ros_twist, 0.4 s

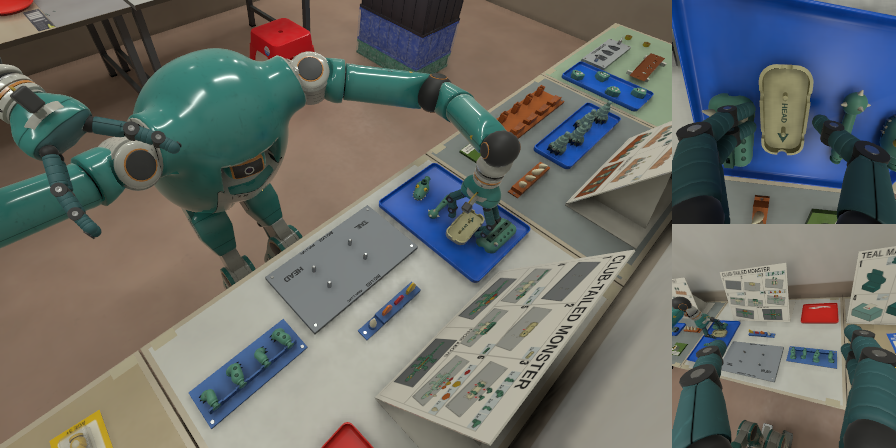R 361 -284 404, 81 32 -50, 26 -95 -19, 126, tips 0 -75 146, 12 74 147, -12 74 147. L 594 324 38, 2 0 -100, -100 -9 -2, 63, tips 0 41 145, 12 -39 146, -12 -39 146. Base. Camera 795 -324 777, -44 42 -79, 67 74 3

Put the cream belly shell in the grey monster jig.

right_twist: {linear: {x: 0.000, y: 0.000, z: 0.000}, angular: {x: 0.00, y: 0.00, z: 0.00}}
right_gripper: {position: 0.126}
right_thumb: {thumb_x: 0.000, thumb_y: 0.000, thumb_z: 0.000}
right_index: {index_x: 0.000, index_y: 0.000, index_z: 0.000}
right_middle: {middle_x: 0.000, middle_y: 0.000, middle_z: 0.000}
left_twist: {linear: {x: 0.000, y: -0.001, z: -0.014}, angular: {x: 0.00, y: 0.00, z: 0.00}}
left_gripper: {position: 0.061}
left_thumb: {thumb_x: 0.000, thumb_y: -0.007, thumb_z: 0.000}
left_index: {index_x: 0.000, index_y: 0.007, index_z: 0.000}
left_middle: {middle_x: 0.000, middle_y: 0.008, middle_z: 0.000}
cmd_vel: {linear: {x: 0.000, y: 0.000}, angular: {z: 0.000}}
